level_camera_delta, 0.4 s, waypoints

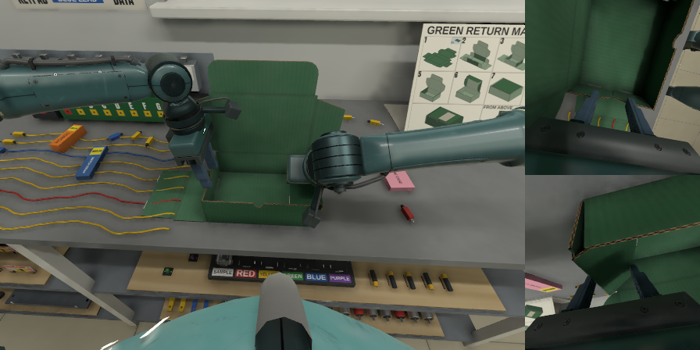R 101 379 369, 1 79 62, -100 0 3, 61. L -115 367 368, 15 99 0, -6 0 -100, 48. Base. Head 3 46. Camera 442, 0 71 70, 100 0 0

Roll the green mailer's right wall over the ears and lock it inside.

R507527501499500500466 L498519497499500501502 B500500500
